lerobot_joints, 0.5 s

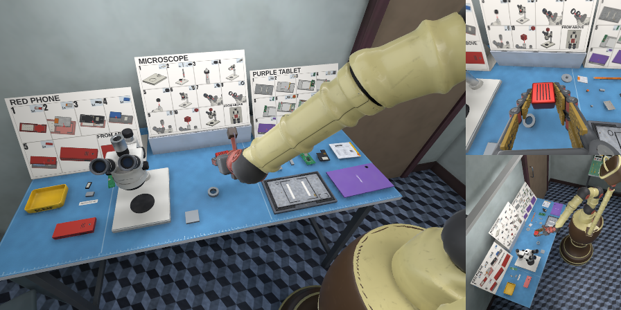R joints -47 -7 59 93 -96 35 -48, 550 323 138, 77 -2 -64, -2 -100 1, 47. Torso joints 177. Base. Camera 10 492 695, 68 -25 -69, -34 -94 1
{"j1.pos": -46.9, "j2.pos": -6.8, "j3.pos": 59.0, "j4.pos": 93.1, "j5.pos": -95.8, "j6.pos": 35.2, "j7.pos": -47.7, "grip.pos": 36, "t1.pos": 176.6, "forward.pos": 0.0, "left.pos": 0.0, "turn_left.pos": 0.0}

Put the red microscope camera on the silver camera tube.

{"j1.pos": -54.5, "j2.pos": 2.9, "j3.pos": 42.5, "j4.pos": 87.3, "j5.pos": -73.8, "j6.pos": 42.6, "j7.pos": -66.0, "grip.pos": 29, "t1.pos": 176.6, "forward.pos": 0.0, "left.pos": -0.1, "turn_left.pos": 0.0}
